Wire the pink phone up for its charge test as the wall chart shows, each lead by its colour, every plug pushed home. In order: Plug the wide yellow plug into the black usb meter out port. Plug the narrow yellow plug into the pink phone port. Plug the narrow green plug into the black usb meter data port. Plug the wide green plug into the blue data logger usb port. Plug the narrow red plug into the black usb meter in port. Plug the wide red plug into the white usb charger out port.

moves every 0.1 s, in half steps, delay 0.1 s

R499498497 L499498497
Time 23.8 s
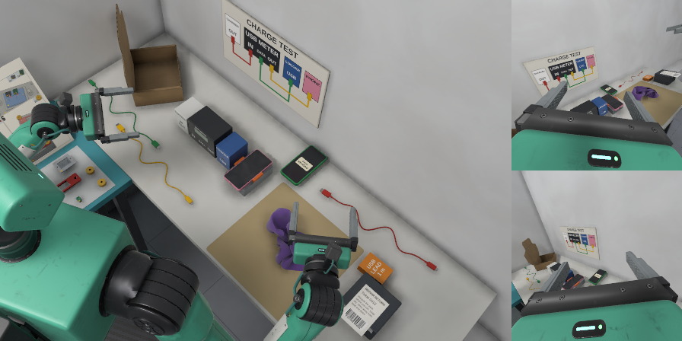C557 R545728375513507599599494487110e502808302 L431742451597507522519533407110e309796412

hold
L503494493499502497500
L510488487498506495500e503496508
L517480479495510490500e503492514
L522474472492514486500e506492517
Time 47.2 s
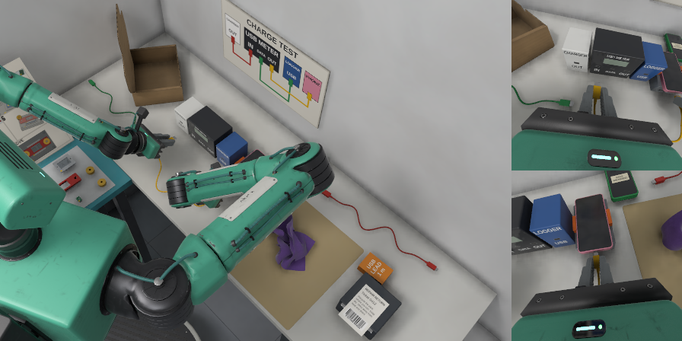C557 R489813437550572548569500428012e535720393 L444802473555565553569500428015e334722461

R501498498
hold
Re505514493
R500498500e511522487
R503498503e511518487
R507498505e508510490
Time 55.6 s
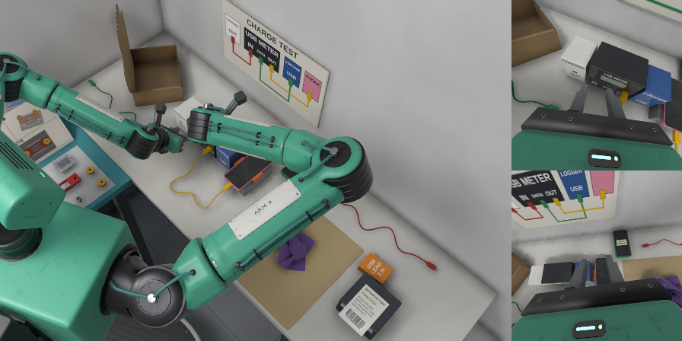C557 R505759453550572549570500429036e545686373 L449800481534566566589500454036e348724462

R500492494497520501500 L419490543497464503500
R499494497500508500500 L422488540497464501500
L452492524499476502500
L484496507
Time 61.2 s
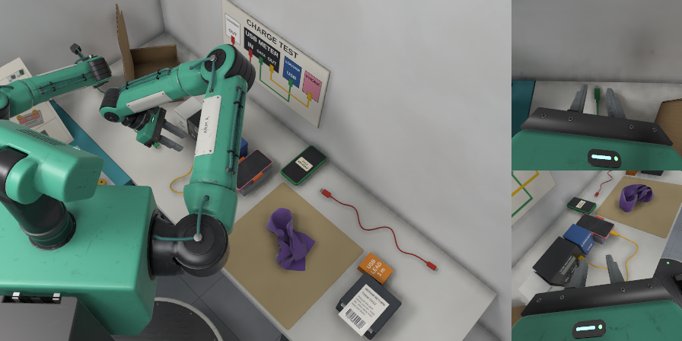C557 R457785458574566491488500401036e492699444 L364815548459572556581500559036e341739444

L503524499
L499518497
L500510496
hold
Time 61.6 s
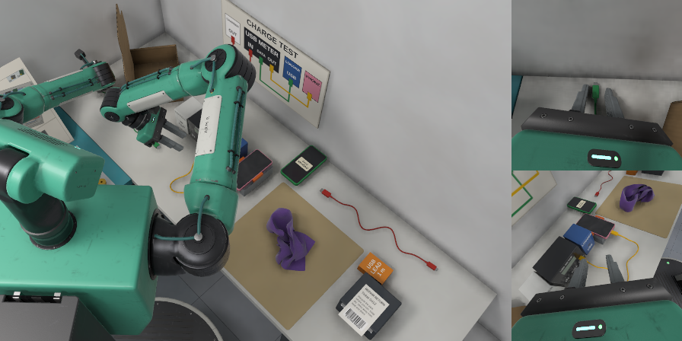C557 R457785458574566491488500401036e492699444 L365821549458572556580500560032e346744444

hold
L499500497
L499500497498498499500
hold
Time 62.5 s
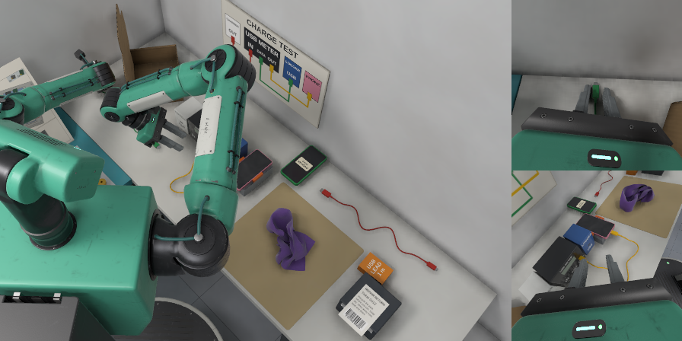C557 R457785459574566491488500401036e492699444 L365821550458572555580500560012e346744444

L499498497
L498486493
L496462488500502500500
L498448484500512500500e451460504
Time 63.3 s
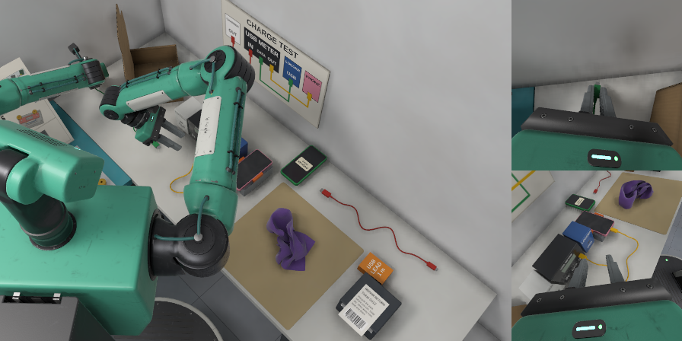C557 R452789462570570487482500402036e490703445 L366810546472572564591500541012e329733443

R429558550507526526500 L512474485498538499500
R427556549509524527500e461554506 L513472484498538499500
R427556549509524525500e454552503 L513470484500538500500
R427556549511526526500e454556501 L514472482500538500500
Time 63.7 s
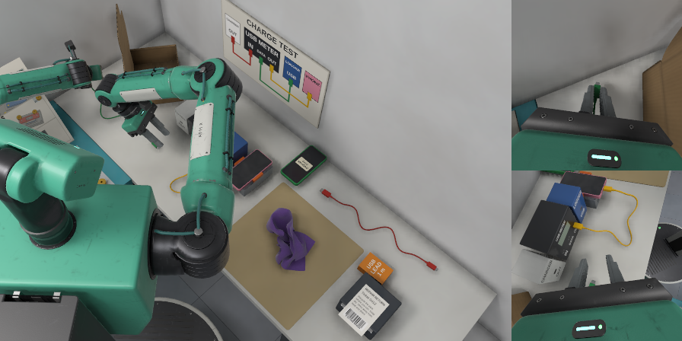C557 R437801473553582479463500407036e481715446 L368805543491572569599500513012e317728439

R428556551511526526500 L515472482501536498500
R445542541510520519500 L511478487501528498500
R474522518 L507488492500514500500
R495504502503502503500
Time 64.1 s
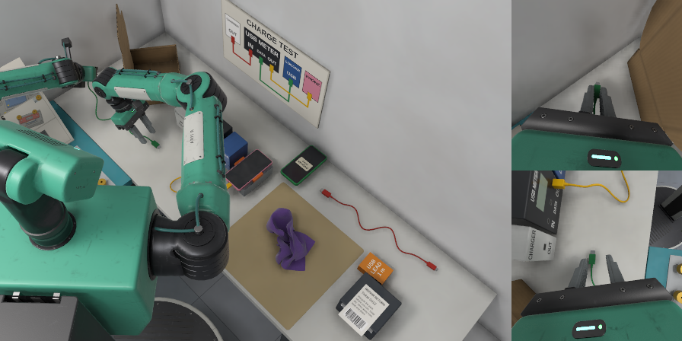C557 R425810481539589477450499413036e475723446 L370801540505572569600500493012e311725437

hold
L501498496500500500500
hold
R503502499502498501496
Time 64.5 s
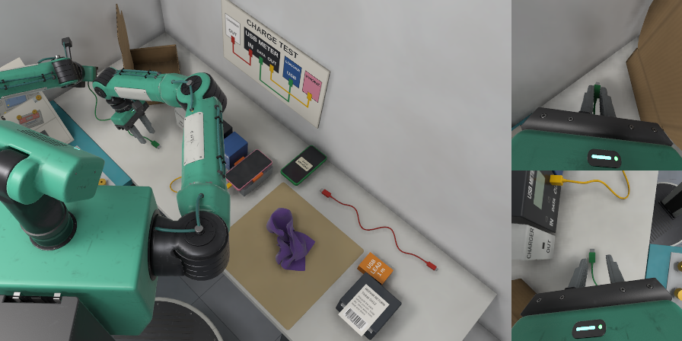C557 R425810481538590478450500413036e475724446 L370801540505572569600500493012e311725437

R513522505502494501500
R522542509502490501500
R522544509501490503500 L503498499
R515536506
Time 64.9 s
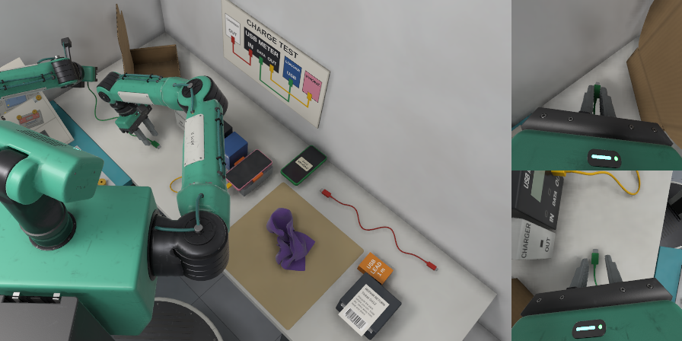C557 R428818483539590481455500410032e476728445 L370801540505572569600500493012e311725437

R508524501500496500500
R503516499e486510497
R501512498
R501512498
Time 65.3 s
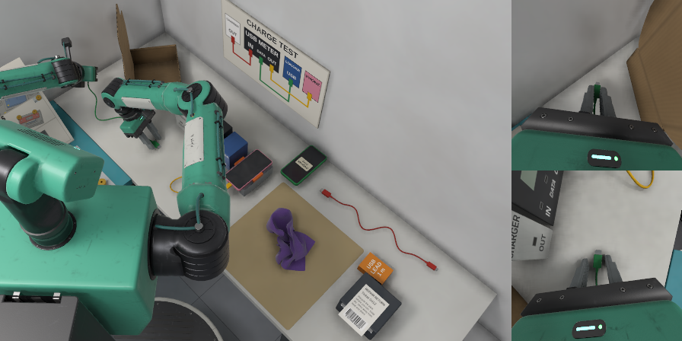C557 R429822484539590481457500410032e475730445 L370801540505572569600500493012e311725437

hold
hold
hold
hold
R503504497
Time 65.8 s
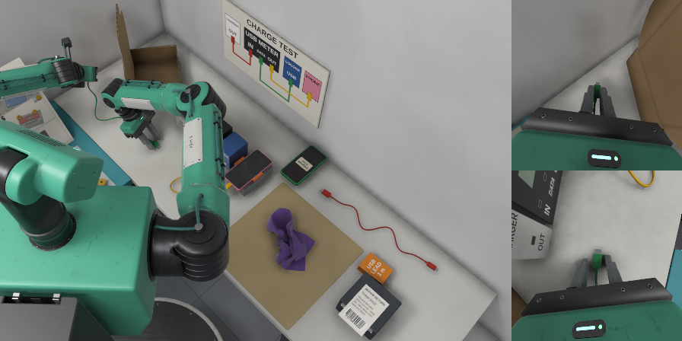C557 R429823484539590481457500410032e474730445 L370801540505572569600500493012e311725437

R503500497
hold
hold
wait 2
R503500497502500501468
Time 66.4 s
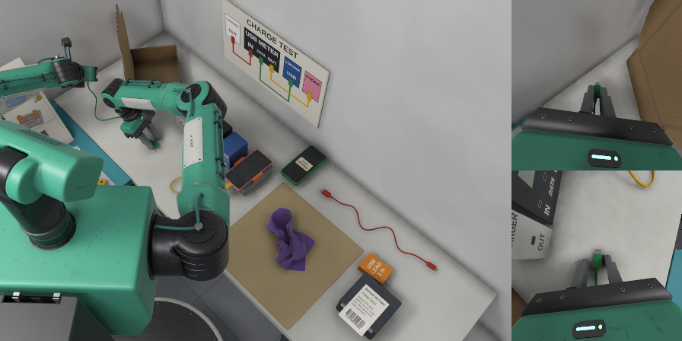C557 R429823484539590481457500410032e475730445 L370801540505572569600500493012e311725437

hold
hold
hold
R503484499 L515480484500504500500
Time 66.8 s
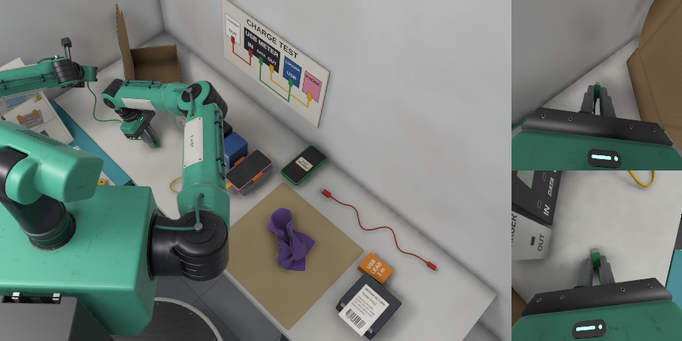C557 R429823484539590482457500410015e475730445 L370801540505572569600500493012e311725437

R505456498501496498500 L539448461500512500500
R515432489501488498500 L555422446500516500500e486450497
R533426476500476500500e545438505 L559416442500518500500
R548440471500468500500 L561418442499518502500
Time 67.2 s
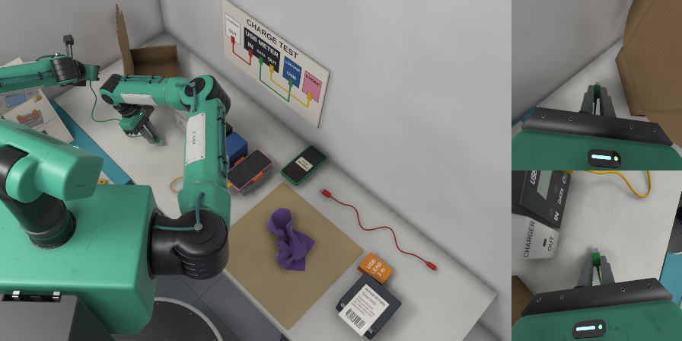C557 R431813482540590485463501407015e482720446 L379789532511572569599500484012e307715435

R553464469498464499500 L561420442499518502500
R554484467498462499500 L561422442498518499500
R554494467498462499500 L559420443498520499500
R554498467500462500500 L559418442500520500500
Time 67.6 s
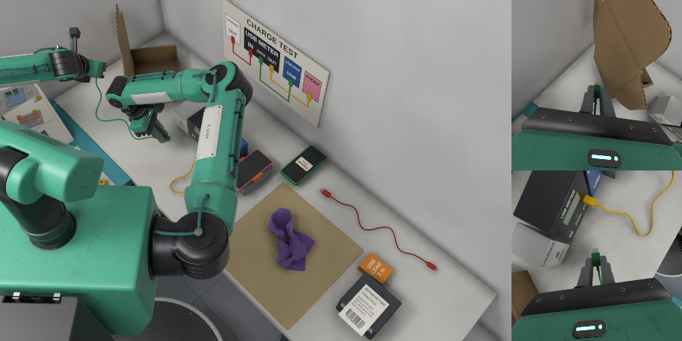C557 R442806476543590497491501400015e495712445 L392772520520572566596500471012e306705433

R552498467500464500500e549474489 L561418442500518500500
R552498467500464500500 L559450443500518500500
R552498467498462499500 L556504445500518500500
R552500467498462499500 L553548446498516499500
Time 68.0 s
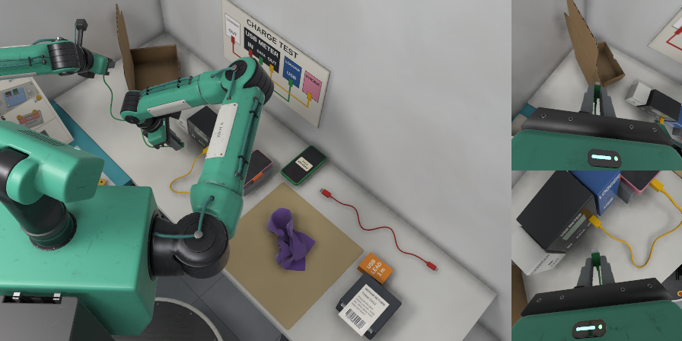C557 R452806470542590508515501401015e504707443 L403759509528572563591500459012e306699433

R549500468500464500500 L553566448500516500500
R549498468500464500500e560494478 L553568448500516500500
R549498468500462500500e573510473 L553568446501516498500
R548500465501462498500e579520469 L552568445501518498500
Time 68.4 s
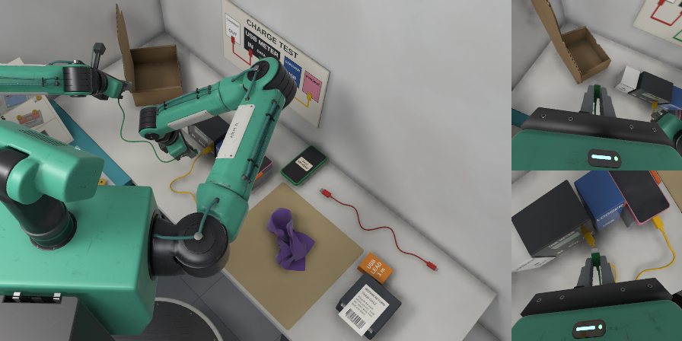C557 R464806462538590521546501411015e521705437 L416774497537572559585500447012e311709437

R548502465501462498500e574526464 L552570445500518500500
R542512474500468500500e565528465 L551570447500516500500
R536528486500476500500e555542470 L551570447500516500500
R527534498500486500500e536542480 L549568446500516500500
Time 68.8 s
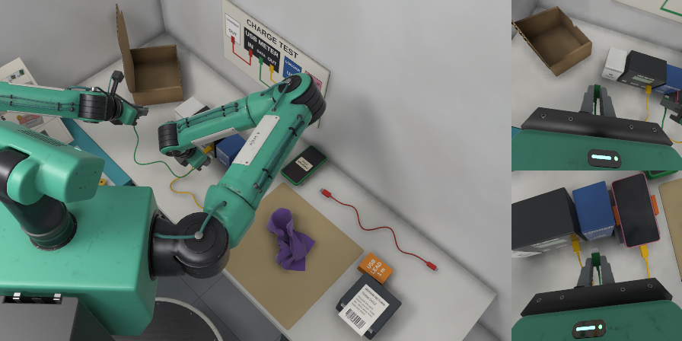C557 R473807457532590529566501425015e533709431 L426788487543572554578500438012e316717439

R519528507e517528489 L549570446500518500500
R511516511 L538552457500514500500
L517524479
hold
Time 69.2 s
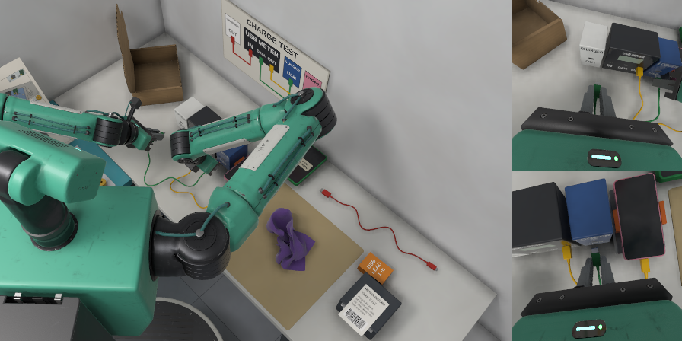C557 R478814458530590531571501429015e539715428 L437802476549572549570500429012e323729442

hold
hold
hold
L498498499
L497498501
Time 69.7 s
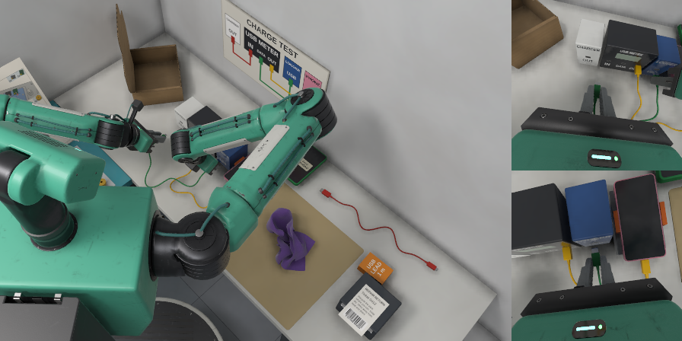C557 R478814458530590531570501429015e539715428 L437802476549572548570500429012e323729442

hold
hold
hold
R503498499
R506498500500502500500
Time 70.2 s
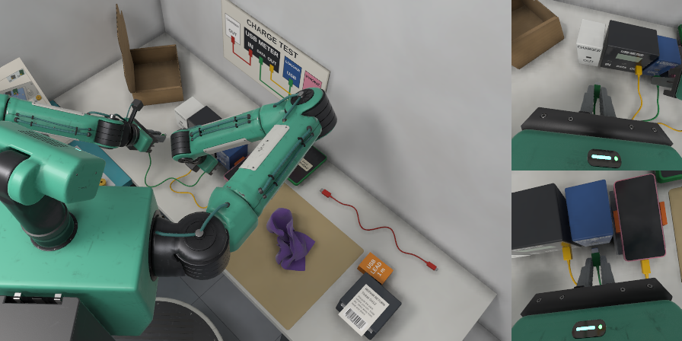C557 R478814458530590531570501429015e539715428 L436802476549572549570500429012e323729442

R508498501
R507498503
hold
hold
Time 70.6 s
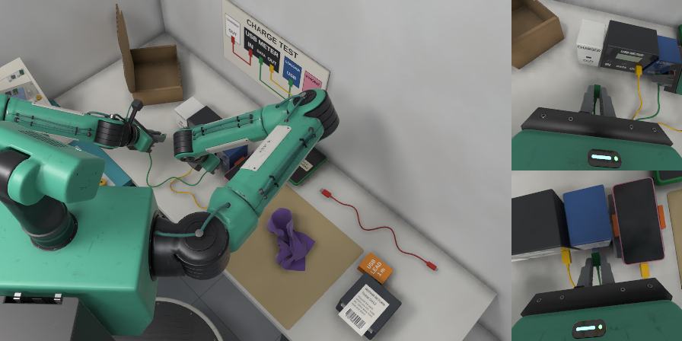C557 R480814459531590531570501428015e540715427 L436802476549572549570500429012e323729442

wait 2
R498496499
hold
R502496501
R507498505
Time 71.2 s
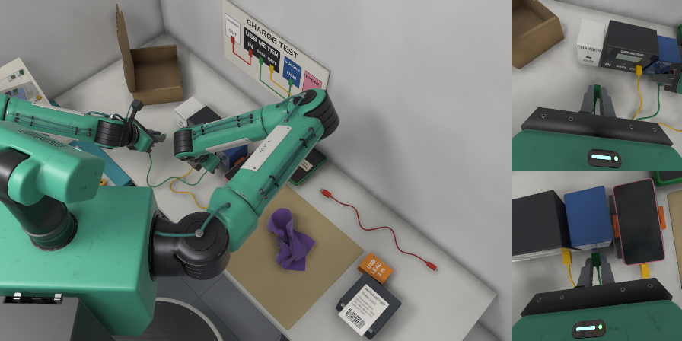C557 R480813459531590531570501428015e540714427 L436802476549572549570500429012e323729442

R509498505
R508496507
R510496508503502499500
R511496511
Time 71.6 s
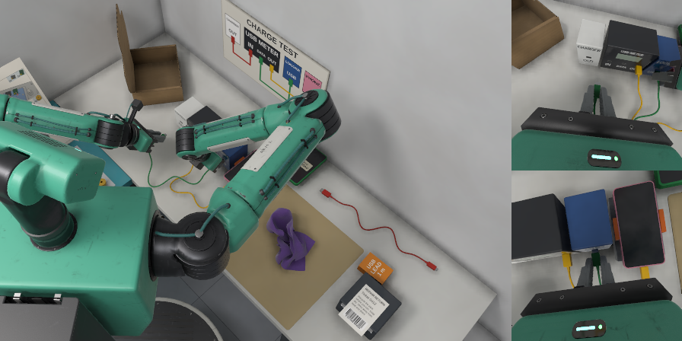C557 R481813460530590530570501429015e541714426 L436802476549572549570500429012e323729442

R512496513
R514496514
R514496514 L500500500
hold
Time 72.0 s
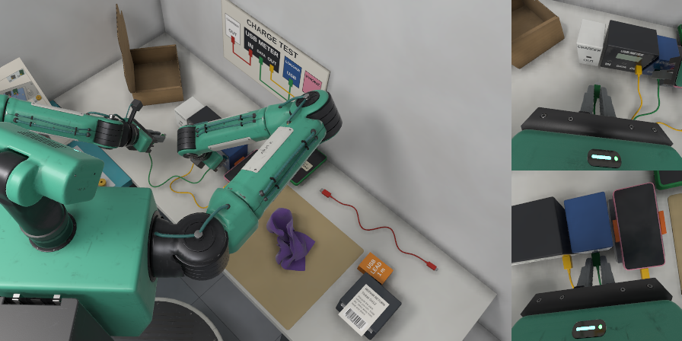C557 R482813461530591530569501428015e542714425 L436802476549572549570500429012e323729442

hold
hold
R503496503
R497496497
hold
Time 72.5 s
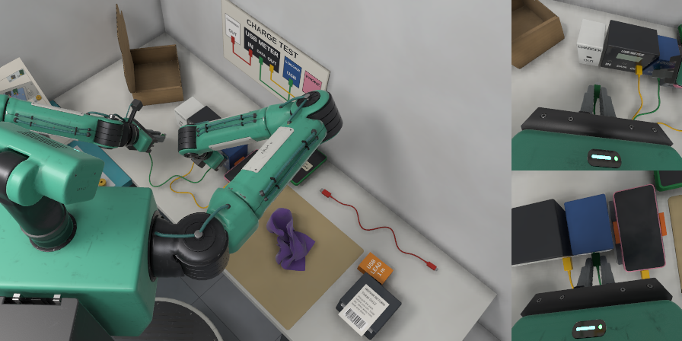C557 R482813461530590530569501428015e542714426 L436803476549572549570500429012e323729442

R497496497
hold
R497496497
hold
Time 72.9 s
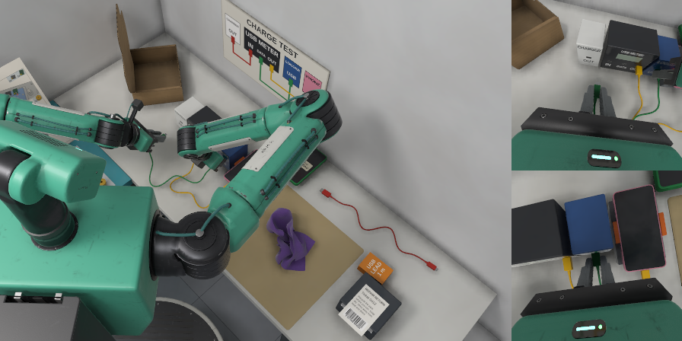C557 R482813461531590531569501428015e541714426 L436803476549572549570500429012e323729442

R497496497500500500513
hold
hold
hold
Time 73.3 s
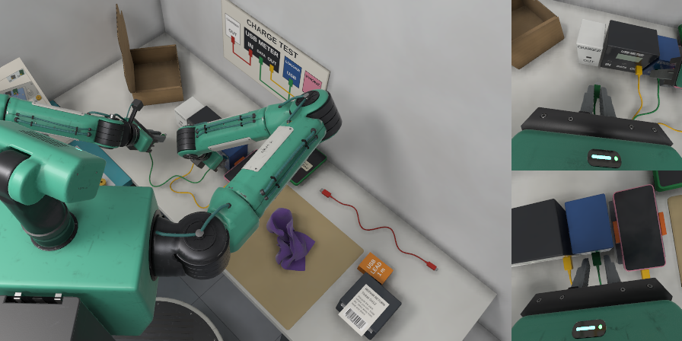C557 R482813461531590531569501428028e541714426 L436802476549572549570500429012e323729442

R499494497
R493466491
R488434487501498498508
R493412491501496496500
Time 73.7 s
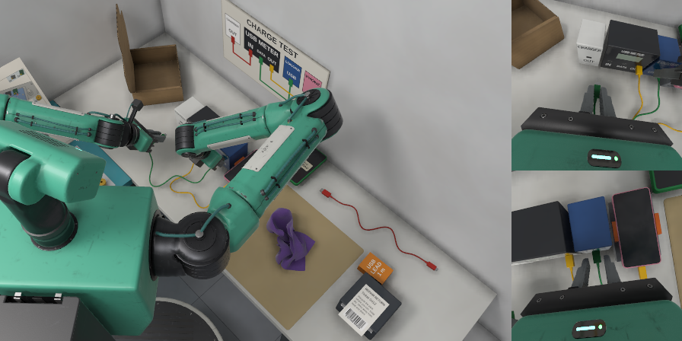C557 R481806459531590531570501428036e542711425 L436803476549572548570500429012e323729442

R503406499503494497500e514442482 L506500496
R513414510504488495500 L544508491
R521434519507482494500 L585516486
R527464525510478491500 L600522485
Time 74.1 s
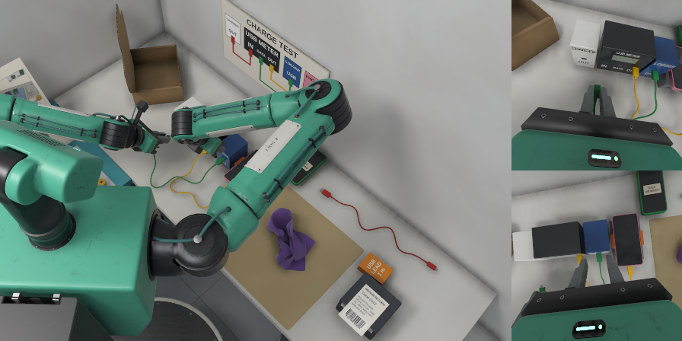C557 R482790461531588536575501433036e545701421 L443804475549572548570500429012e327730443

R531484529513474490500 L592522491501500498500
R531492531513470490500e533512470 L564524501
R529494531514470491500e542528465 L537524510
R529496531516470493500e541526460 L514514508
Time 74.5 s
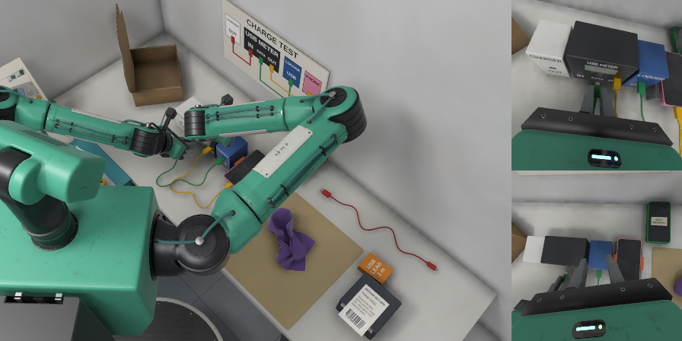C557 R490786468527581551588500453036e554701413 L461810476550572548570500429012e347737445

R528494532516470493500e543526457 L504504501
R528494532516470493500e542534454
R527494530517472496500e537528454
R529494531517470496500e540530447
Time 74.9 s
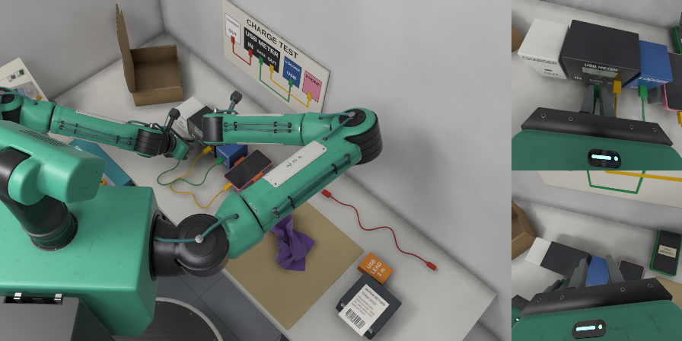C557 R497786476518574565596500473036e563707403 L462811476550572548570500429012e347738445

R527494530516470498500e539530444
R527494530516470498500e530524450
R523494528516472498500
R515496517511482500500
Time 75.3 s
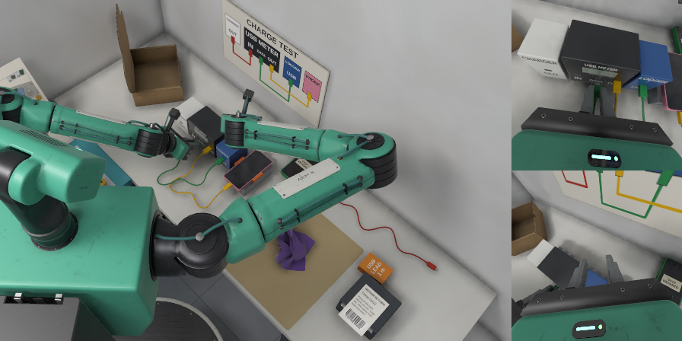C557 R504785483504565576600500495036e570712392 L462811476550572548570500429012e347738445

hold
hold
hold
hold
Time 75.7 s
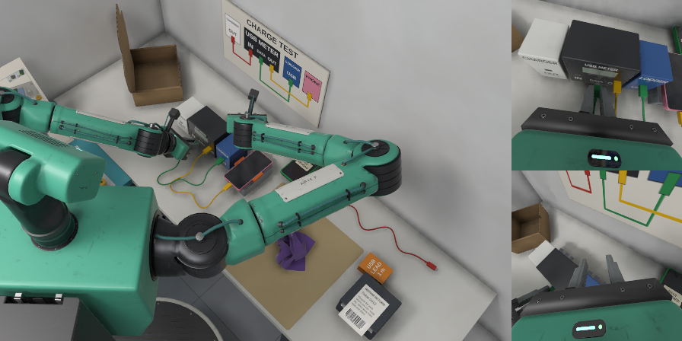C557 R504785484502564577600500498036e571712390 L461811476550572548570500429012e347738445

hold
hold
R497496497
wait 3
L501500503
L504502506
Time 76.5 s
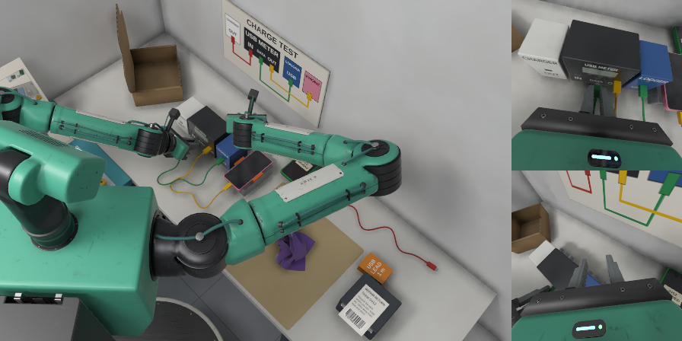C557 R504785483502564577600500498036e571712390 L462811476550572548570500429012e348738445

L503502503
hold
L498498499
hold
hold
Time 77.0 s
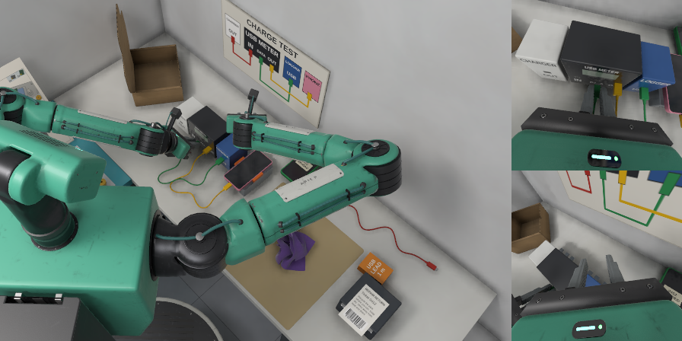C557 R504785483502564577600500498036e571712390 L462812477550572548570500429012e348738445

L498496499
L499496502
L501496503
L505498504
L505498504
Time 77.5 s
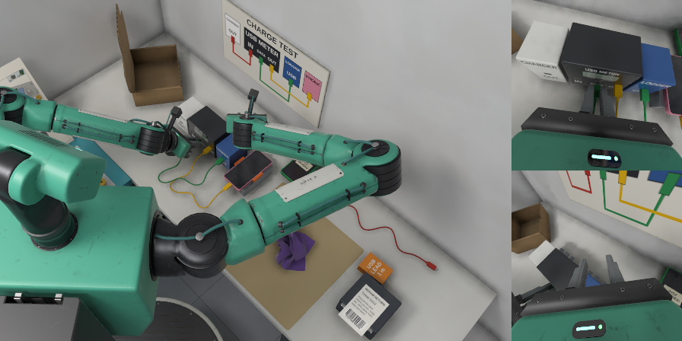C557 R504785483502564577600500498036e571712390 L463812478550572548570500429012e349738445

L507496505
L508496507
L509496510
L510496513
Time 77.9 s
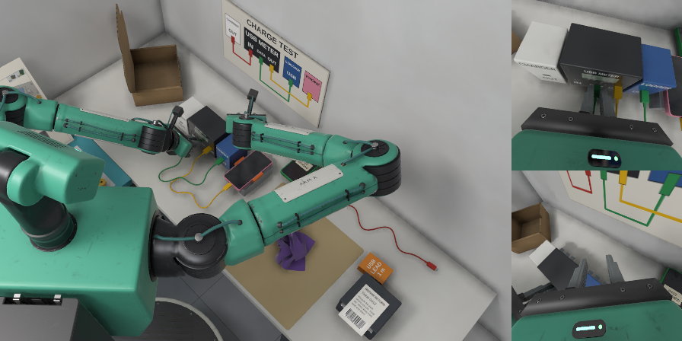C557 R504785483502564577600500498036e571712390 L464812478549573548570500429012e351737446

L512496513
hold
hold
L501496503
L496496499
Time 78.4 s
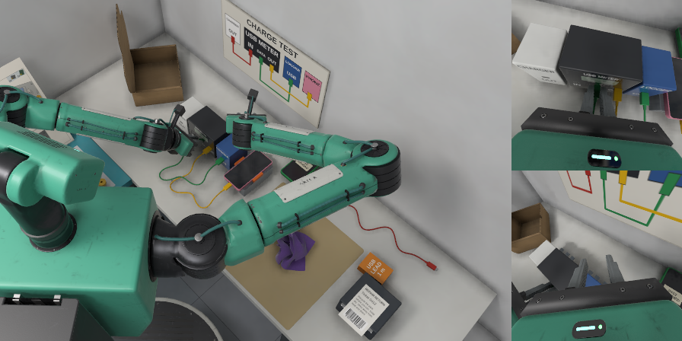C557 R504785483502564577600500498036e571712390 L464812479549573548570499429012e351737446

L495496496
hold
L497496497
hold
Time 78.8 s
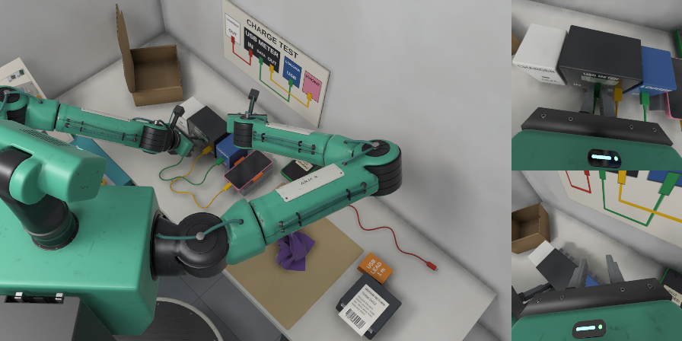C557 R505785484502564577600500498036e571712390 L464812479550572548570500429012e350738446

L497496497502500501516
hold
hold
hold
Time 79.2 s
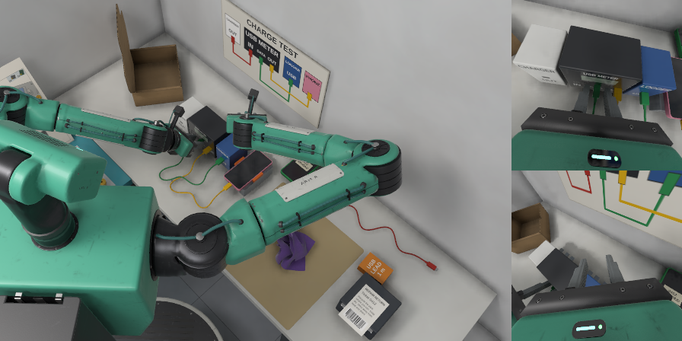C557 R504785483502564577600500498036e571712390 L464811479549572549570500429028e350738446

R497498501500502500500 L496494499
R491500512500516500500 L488470491500498500500
R483500521500530500500 L479444483500494500508
R476498527501536498500 L462440481498484499500
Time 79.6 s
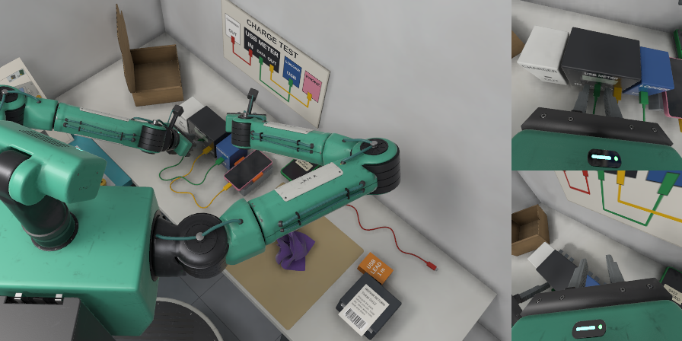C557 R504785485508564576599500490036e567713397 L463807478549572550571500430028e348734446

R478498528501536498500 L449448482497474501500
R481498527500536500500 L444456478497468501500
R484498526500538500500 L442458479499464502500
R482498525500538500500 L440458479499462502500
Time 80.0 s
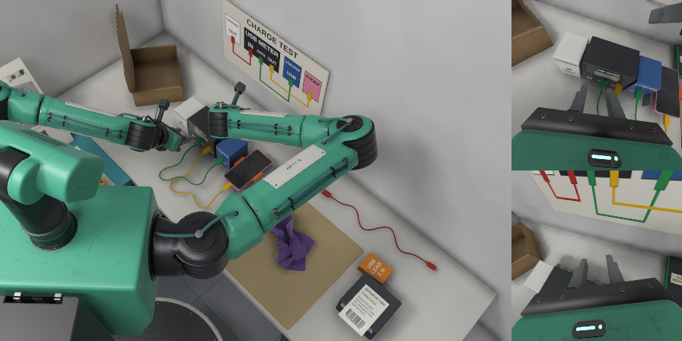C557 R500785491526564572594500466036e559713409 L453798474540573556582500442036e342731446

R481498522500534500500e443502559 L437460480497462501500
R484498513500520500500 L436460477497462501500
R493498502501508498500 L440462479497464501500
L463476485497478501500
